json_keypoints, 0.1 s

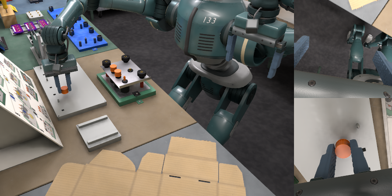R 561 -236 54, 1 0 -100, 94 -34 1, 25. L 309 319 284, 0 0 -100, 0 -100 0, 110. Base. Camera 958 595 657, -57 -57 -60, -71 70 0
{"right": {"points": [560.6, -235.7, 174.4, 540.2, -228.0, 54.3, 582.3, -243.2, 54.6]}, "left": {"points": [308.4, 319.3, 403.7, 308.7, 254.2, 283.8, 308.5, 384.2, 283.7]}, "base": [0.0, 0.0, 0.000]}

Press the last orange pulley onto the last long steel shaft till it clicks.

{"right": {"points": [537.5, -218.6, 200.4, 528.7, -215.1, 80.4, 547.5, -221.9, 80.5]}, "left": {"points": [308.4, 319.3, 403.5, 308.6, 254.2, 283.5, 308.5, 384.2, 283.4]}, "base": [0.1, 0.0, 0.000]}
